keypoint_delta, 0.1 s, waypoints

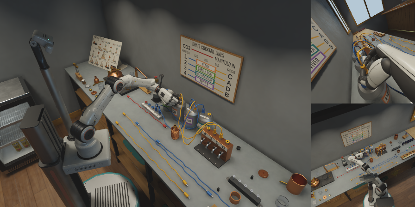R 153 1023 1364, 88 47 8, 12 -4 -99, 0, tips 24 51 153, 26 83 156, 9 62 94, -14 58 84, -30 58 76. Base. Camera 2029, -4 61 79, 100 6 0

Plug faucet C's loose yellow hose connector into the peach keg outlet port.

R500504500500500496499501505t505528483i506471482m500502495r499502495l500501497 B500500500
